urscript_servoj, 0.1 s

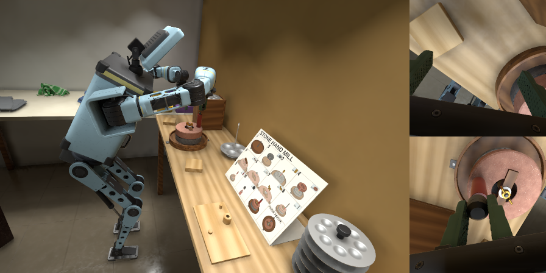R joints 132 -3 -88 72 -77 96 -52, 492 81 1037, 0 0 -100, -79 -61 0, 24. L joints 122 72 -84 131 97 -96 -83, 380 311 965, 0 0 -100, 61 -80 0, 110. Torso joints 393. Base. Camera 230 -1136 1476, 21 87 -45, 98 -18 11
servoj([2.3101, -0.0477, -1.5351, 1.2524, -1.3375, 1.6737, -0.9075]) # right
rq_move(198) # right
servoj([2.1226, 1.2512, -1.4688, 2.2812, 1.6910, -1.6794, -1.4533]) # left
rq_move(0) # left
set_torso([0.393])
set_base([0.000, 0.000, 0.0000])

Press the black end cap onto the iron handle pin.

servoj([2.3040, -0.0553, -1.5384, 1.2573, -1.3411, 1.6663, -0.8964]) # right
rq_move(255) # right
set_base([0.000, 0.000, 0.0003])
